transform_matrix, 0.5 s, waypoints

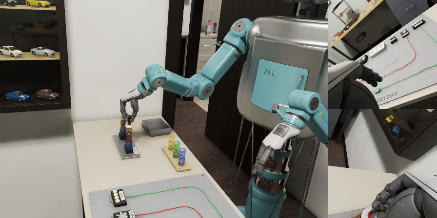R 554 -372 165, 0 0 -100, 37 -93 0, 5, tips 15 35 124, 24 55 126, 7 55 125. L 402 162 173, 0 0 -100, -100 0 0, 96, tips 15 12 123, 21 -106 124, 4 -106 125. Base. Camera 1147 507 645, -61 -69 -38, -76 64 6
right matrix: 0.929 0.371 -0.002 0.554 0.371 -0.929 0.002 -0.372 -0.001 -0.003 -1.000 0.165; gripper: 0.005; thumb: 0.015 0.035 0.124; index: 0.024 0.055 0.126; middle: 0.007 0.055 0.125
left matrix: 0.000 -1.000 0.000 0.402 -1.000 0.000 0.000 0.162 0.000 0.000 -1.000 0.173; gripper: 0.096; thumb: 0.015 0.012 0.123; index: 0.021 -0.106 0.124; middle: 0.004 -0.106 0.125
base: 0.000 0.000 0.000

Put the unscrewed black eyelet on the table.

right matrix: 0.466 0.885 -0.006 0.553 0.885 -0.466 -0.001 -0.372 -0.004 -0.005 -1.000 0.167; gripper: 0.000; thumb: 0.016 0.045 0.122; index: 0.024 0.052 0.124; middle: 0.006 0.052 0.123
